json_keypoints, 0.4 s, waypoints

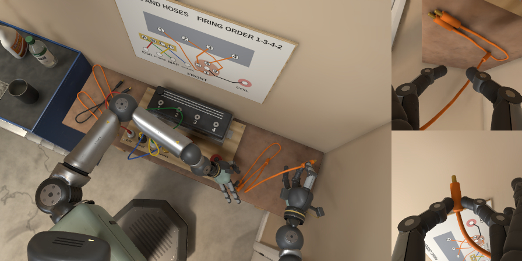R 709 -239 412, 89 42 -17, -25 13 -96, 6, tips 0 -12 143, 23 80 144, 0 12 145, -23 78 145. L 583 -110 123, 44 -51 -74, 76 65 0, 26, tips 0 22 145, 23 -103 129, 0 -21 146, -23 -102 129. Base. Camera 349 -110 1309, 20 22 -96, 73 -68 0
{"right": {"points": [601.7, -289.1, 433.3, 711.9, -240.7, 425.1, 705.4, -237.3, 399.7], "thumb": [0.0, -12.1, 142.9], "index": [23.0, 80.0, 144.5], "middle": [0.0, 12.1, 145.4], "ring": [-23.0, 78.0, 144.7]}, "left": {"points": [530.3, -49.4, 211.8, 600.5, -95.4, 123.0, 565.4, -125.5, 122.9], "thumb": [0.0, 22.5, 144.6], "index": [23.0, -102.6, 129.3], "middle": [0.0, -21.4, 146.3], "ring": [-23.0, -102.2, 129.1]}, "base": [0.0, 0.0, 0.000]}

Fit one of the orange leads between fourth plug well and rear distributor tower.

{"right": {"points": [583.6, -297.7, 455.4, 693.0, -248.8, 444.0, 688.0, -246.1, 424.8], "thumb": [0.0, 23.8, 117.1], "index": [23.0, 79.7, 144.6], "middle": [0.0, -40.9, 95.4], "ring": [-23.0, 77.8, 144.8]}, "left": {"points": [529.9, -49.7, 212.1, 600.0, -95.8, 123.3, 565.1, -125.7, 123.2], "thumb": [0.0, 22.8, 144.7], "index": [23.0, -102.9, 129.1], "middle": [0.0, -21.7, 146.1]}, "base": [0.1, -0.1, -0.001]}
